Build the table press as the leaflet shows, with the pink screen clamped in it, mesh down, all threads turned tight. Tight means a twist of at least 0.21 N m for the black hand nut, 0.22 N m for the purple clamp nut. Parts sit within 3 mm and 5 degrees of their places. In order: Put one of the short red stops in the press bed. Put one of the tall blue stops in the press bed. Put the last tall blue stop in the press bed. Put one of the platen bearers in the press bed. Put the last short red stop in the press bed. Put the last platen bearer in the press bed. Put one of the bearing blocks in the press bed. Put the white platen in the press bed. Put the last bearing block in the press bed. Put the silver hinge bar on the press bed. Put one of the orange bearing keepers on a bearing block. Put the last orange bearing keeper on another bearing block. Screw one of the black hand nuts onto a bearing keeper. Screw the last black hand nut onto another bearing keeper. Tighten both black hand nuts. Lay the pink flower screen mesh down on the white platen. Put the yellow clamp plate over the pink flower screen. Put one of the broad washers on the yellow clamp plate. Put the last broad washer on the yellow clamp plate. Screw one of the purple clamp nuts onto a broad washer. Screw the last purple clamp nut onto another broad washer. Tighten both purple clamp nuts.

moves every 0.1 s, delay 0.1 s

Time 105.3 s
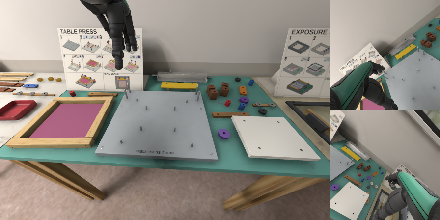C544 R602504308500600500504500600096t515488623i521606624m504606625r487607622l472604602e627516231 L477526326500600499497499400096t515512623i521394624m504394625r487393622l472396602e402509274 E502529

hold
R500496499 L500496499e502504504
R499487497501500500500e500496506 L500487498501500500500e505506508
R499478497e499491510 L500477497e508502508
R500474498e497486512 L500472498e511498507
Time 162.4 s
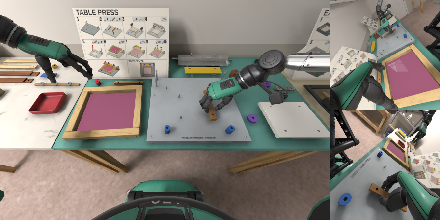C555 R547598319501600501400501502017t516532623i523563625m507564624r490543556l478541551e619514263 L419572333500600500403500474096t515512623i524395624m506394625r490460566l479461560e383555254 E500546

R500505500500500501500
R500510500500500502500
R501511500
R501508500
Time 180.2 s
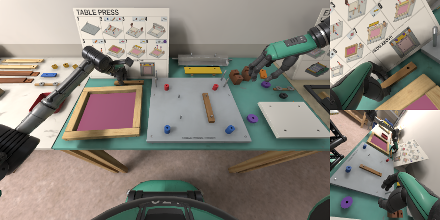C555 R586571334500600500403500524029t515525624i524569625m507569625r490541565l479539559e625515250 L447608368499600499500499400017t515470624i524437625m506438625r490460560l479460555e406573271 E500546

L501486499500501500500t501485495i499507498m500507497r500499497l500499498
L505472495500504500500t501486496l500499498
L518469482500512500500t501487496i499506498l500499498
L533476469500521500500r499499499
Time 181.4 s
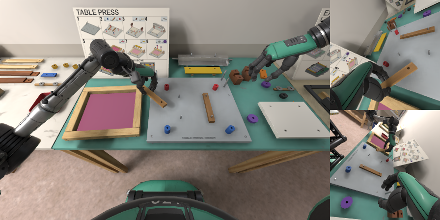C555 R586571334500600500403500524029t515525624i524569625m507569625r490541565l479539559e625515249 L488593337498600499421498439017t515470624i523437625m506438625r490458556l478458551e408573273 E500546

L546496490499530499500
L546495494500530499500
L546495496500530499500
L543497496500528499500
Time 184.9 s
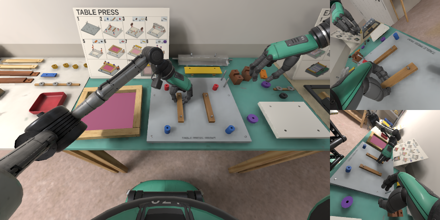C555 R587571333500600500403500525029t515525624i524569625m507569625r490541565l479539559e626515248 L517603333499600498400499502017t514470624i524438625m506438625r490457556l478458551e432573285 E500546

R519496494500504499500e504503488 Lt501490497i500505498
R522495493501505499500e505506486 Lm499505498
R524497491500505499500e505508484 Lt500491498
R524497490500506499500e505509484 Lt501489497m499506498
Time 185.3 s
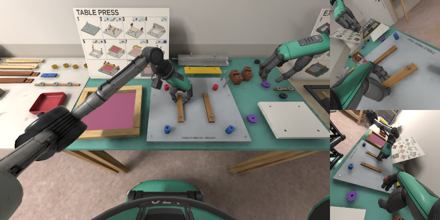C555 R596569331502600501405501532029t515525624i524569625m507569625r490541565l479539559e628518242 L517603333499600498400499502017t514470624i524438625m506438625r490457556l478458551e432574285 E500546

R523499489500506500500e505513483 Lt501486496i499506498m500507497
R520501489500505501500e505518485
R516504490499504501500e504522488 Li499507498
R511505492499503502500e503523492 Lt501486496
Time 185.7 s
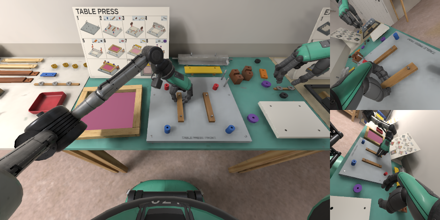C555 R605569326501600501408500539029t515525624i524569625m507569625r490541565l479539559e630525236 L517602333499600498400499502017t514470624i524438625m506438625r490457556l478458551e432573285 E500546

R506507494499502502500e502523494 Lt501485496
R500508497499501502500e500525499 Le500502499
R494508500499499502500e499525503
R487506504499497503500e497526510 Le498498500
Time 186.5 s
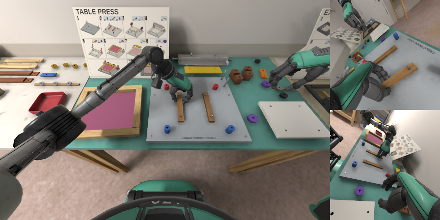C555 R600574327495600499407496537029t515525624i524569625m507569625r490541565l479539559e628544242 L517603333499600498400499502017t514470624i524438625m506438625r490457556l478458551e431573285 E500546

R477497511501494498500e493511519 Lt501487497i498506499m499506498
R479495510501494498500e493509519
R481494509501495498500e493506517
R484495508501496498500e494503515 Lt502488497
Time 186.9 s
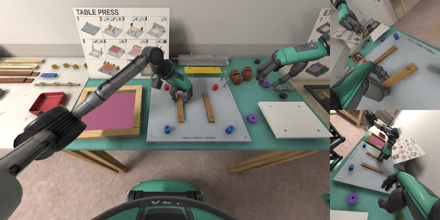C555 R591573331498600499404498529029t515525624i524569625m507569625r490541565l479539559e625548250 L517603333499600498400499502017t514470624i523438625m506438625r490457556l478458551e431573285 E500546

R487495507501497498500e495502512 Lt502490497i500506498m500505498
R491496504500498499500e497501508 Lt501491498i500505498
R495497502e499499504 Lt501492498
R498499501501499500500
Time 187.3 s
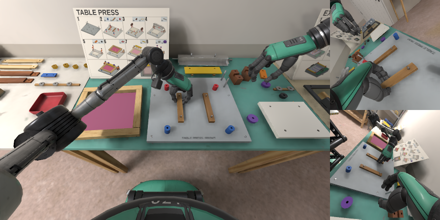C555 R586571333500600500403500525029t515525624i524569625m507569625r490541565l479539559e623549254 L517603333499600498400499502017t514470624i524438625m506438625r490457556l478458551e432573285 E500546

Lt501490498
R500500500500500500500 Lt501489497
hold
Rt500497500i500503500m500503500 Lt501492498i499504499m500504499
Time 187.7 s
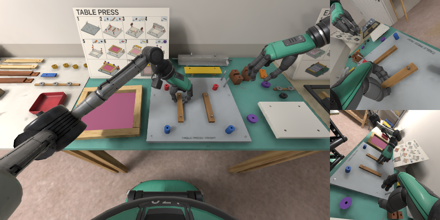C555 R586571334500600500403500524029t515525624i524569625m507569625r490541565l479539559e623549254 L517603333499600498400499502017t514470624i524438625m506438625r490457556l478458551e431573285 E500546

Rt500491500i500509500m500509500 Lt500497500i500502500m500501500
Rt500486500i500514500m500514500 Lt500501500i500499500m500499500
Rt500483500i500517500m500517500 Lt500502500i500499500m500499500
Rt500482500i500517500m500518500 Lt500502500i500498500m500498500
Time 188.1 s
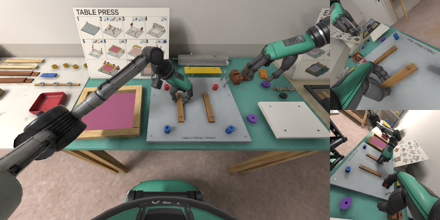C555 R586571334500600500403500524055t515512624i524582625m507582625r490541565l479539559e623549254 L517603333499600498400499502020t514471624i524436625m506436625r490457556l478458551e431573285 E500546

Rt500482500i500514500m500517500 Lt500503500i500498500m500498500
Ri500511500 Lt500506500i500496500m500495500r500501501l500501501
Lt501506500m500494500r500501502l500500503
Lt501506500i500497500m500494500r500501505l500501504
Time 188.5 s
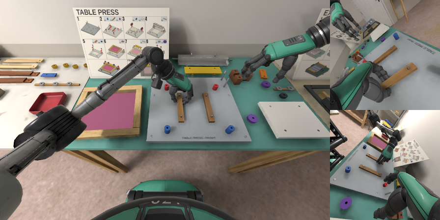C555 R586571334500600500403500524089t515495624i524599625m507599625r490541565l479539559e623549254 L517603333499600498400499502027t514474624i524433625m506432625r490458557l478459552e431573285 E500546

Lr500501504l501503504
Lm500497500r500501507l501502505
Lr500501505
Lt501501500r500501505l500500503
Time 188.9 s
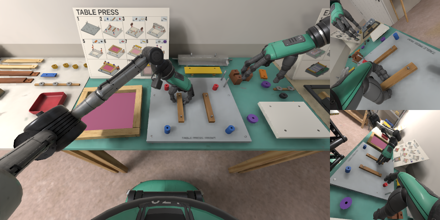C555 R586571334500600500403500524090t515494624i524599625m507599625r490541565l479539559e623549254 L517603333499600498400499502032t515477624i524431625m506429625r490460564l479461558e431573285 E500546

Lt501495500i499502500m500502500r500500501
R501500502500502500500 L499498500t501489498i499505499m500505499r500499498l500500498
R503504512500510500500 L495485500500499500500t501483496i499508498m500508498r500500497l501499497
R504508523500519500500 L489472500t500503501i500498501m500500501r500500501l501500501
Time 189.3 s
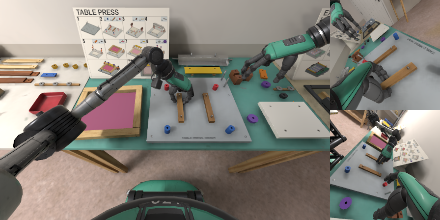C555 R586572336500600500405500530090t515494624i524599625m507599625r490541565l479539559e623549254 L516601333499600498400499501020t516469623i523435625m506433624r490459563l478461557e431573285 E500546

R505510530500525500500 L470471500500497500500t499508502i501496501l500500502
R505510533500528500500 L449478501500496500500i500496500
R505510533500529500500 L439482500500495500500t500504501i500498500r500500501l500500501
R505510533501529500500 L437484500500495501500t500501500
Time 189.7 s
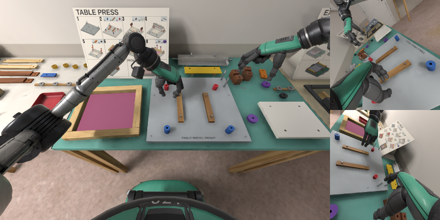C555 R589577348500600499423501564090t515494624i524599625m507599625r490541565l479539559e621551257 L499591333500600499400500496030t515476625i524430625m506431626r490460566l478461559e418570282 E500546

R506511534501528500500 L437485500500495501500
R507512534501528500500 L438485500500495501500
R507511534501529500500 L438485500499495500500
R506511533501529499500 L437485500499495500500
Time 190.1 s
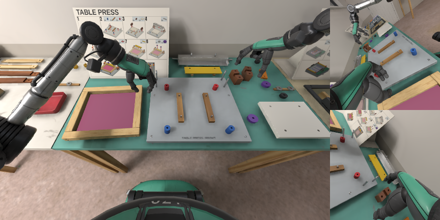C555 R592582363499600499455500589090t515494624i524599625m507599625r490541565l479539559e617553263 L473584333500600499401499488030t515476624i524430626m506430626r490460566l479461560e402567272 E500546

R505513533501528499500 L437486500500495501500
R505515531501526499500 L437486500500495501500
R503520522500518500500 L437485501500495501500
R501521511500510500500 L438485501499495500500e477481479
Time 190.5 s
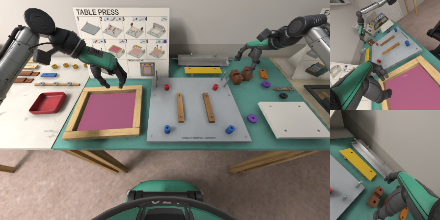C555 R594588375499600499488501599090t515494624i524599625m507599625r490541565l479539559e611556270 L447578333499600500402499481030t515476624i524430626m506430626r490460566l479461560e390561262 E500546

R500515503 L442486500499495500500
R501505500501501499500 L447487500500496501500
L458490500500497501500
L470493500500497501500
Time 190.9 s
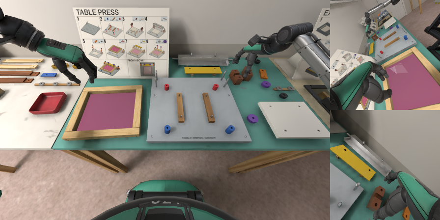C555 R594592375499600499491500600090t515494624i524599625m507599625r490541565l479539559e611557270 L425573333500600500403500475030t515476624i524430626m506430626r490460566l479461560e383555255 E500546

L485496500
L495498500
hold
hold
hold
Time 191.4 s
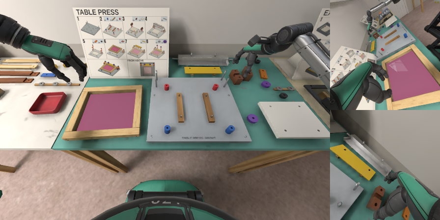C555 R594592375500600500491500600090t515494624i524599625m507599625r490541565l479539559e611557270 L421572333499600499404499474030t515476624i524430626m506430626r490460566l479461560e383554254 E500546

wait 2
R501510499
R502520498
R502525498
R501521499e501503497
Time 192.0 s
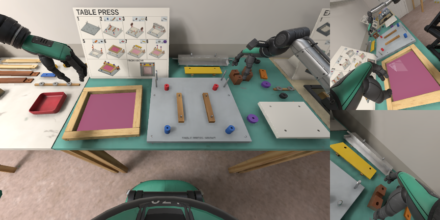C555 R594597375500600499491501600090t515494624i524599625m507599625r490541565l479539559e611559269 L421572333499600499404499474030t515476624i524430626m506430626r490460566l479461560e383554254 E500546

R500512500
R500504500
hold
hold
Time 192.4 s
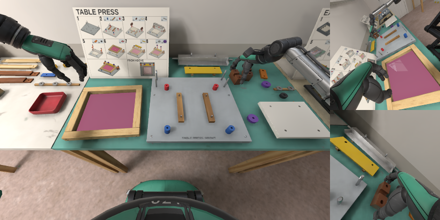C555 R595602375500600499491500600090t515494624i524599625m507599625r490541565l479539559e611559268 L421572333499600499404499474030t515476624i524430626m506430626r490460566l479461560e383554254 E500546

Rt500503500i500497500m500497500
Rt500509500i500492500m500491500
Rt500507500i500494500m500498500
Rt500509501m500495500l500500499
Rt500501500i500499500l500500501
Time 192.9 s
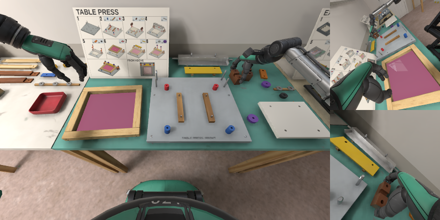C555 R595602375500600500491500600076t515502625i524592626m507594625r490541565l479539559e611559268 L421572333499600499404499474030t515476624i524430626m506430626r490460566l479461560e383554254 E500546

Rt500504500i500496500m500495500l500500501
Rt500497499m500495500
Rt500501500i500499500m500499500
Rt501515500i499494500m500493499r500500499l500500498
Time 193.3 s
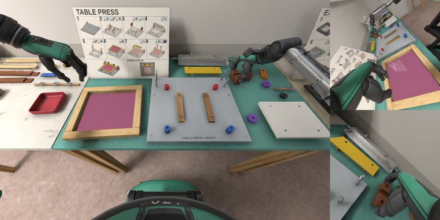C555 R595602375500600500491500600072t515502624i524590625m507590625r490541566l479539560e611559268 L421572333499600499404499474030t515476624i524430626m506430626r490460566l479461560e383554254 E500546

Rt502529498i499489500m500489499r500500497l501500497
Rt502532497i499486500m499486498
Ri499484499m499485498r500500497l501501497
R500499500t501525498i499486500m500486499r500500497
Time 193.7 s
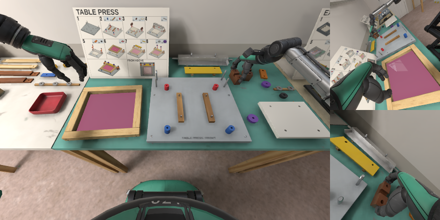C555 R595602375500600499491500600068t515506625i523589625m506589625r490541563l479539557e611559268 L421572333499600499404499474030t515476624i524430626m506430626r490460566l479461560e383554254 E500546

Rt500522498i500488500m500488499l501500498
Rt500520498i500489500m500489499r499500497l500500498
Rt500519499i500490500m500490499l500500498
Rt500518499i499491500m500491499r500501497l500500498
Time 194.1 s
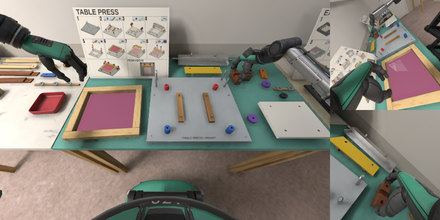C555 R595602375500600500491500600069t515505624i524589625m507589625r490541559l479540554e611559268 L421572333499600499404499474030t515476624i524430626m506430626r490460566l479461560e383554254 E500546

Rt500516499i499492500m500492499l500501498
R500497500t500515499i500493500r500501498l500501498
R500484500t500514500m500493500
R500469500t501513500i500494500r499501499l500501499
R500457499t501512500m499494499l500501499
